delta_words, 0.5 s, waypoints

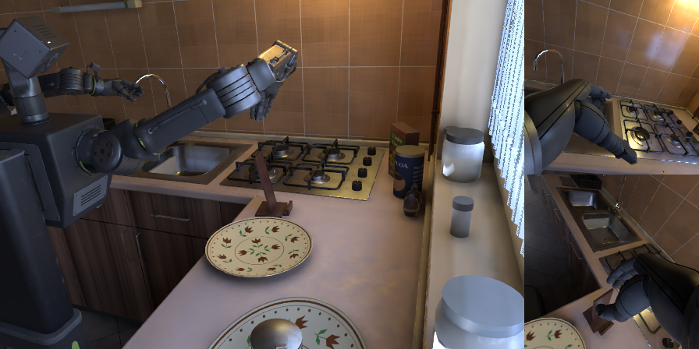R -43 341 1217, -29 93 -21, -24 15 96, 35, tips 13 16 104, 18 63 105, 3 64 105, -10 64 102, -23 66 92. L -438 284 1389, 84 54 3, -4 13 -99, 81, tips 13 10 103, 18 -89 104, 3 -89 105, -11 -90 102, -24 -88 86. Camera 681, -3 40 92, 100 7 0

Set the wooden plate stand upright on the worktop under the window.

R left 9 down 58 away 26 tipaway 3 ccw 35 tipright 10 open 1t500499500i500500500m500500500r500500500l500500500 L right 0 tipaway 0
